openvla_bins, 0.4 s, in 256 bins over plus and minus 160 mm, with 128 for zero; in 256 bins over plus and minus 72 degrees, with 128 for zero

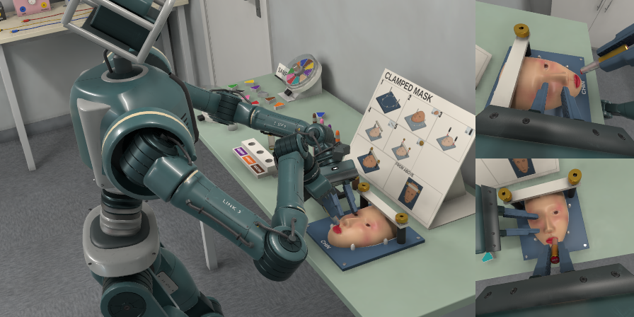R 220 121 1650, 49 68 55, 39 39 -83, 15. L 274 130 1736, 30 91 -30, -95 25 -20, 26. Base. Camera 1024, -11 -88 -47

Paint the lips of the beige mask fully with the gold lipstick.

133 136 134 128 128 128 0 128 128 128 128 128 128 61 128 128 128
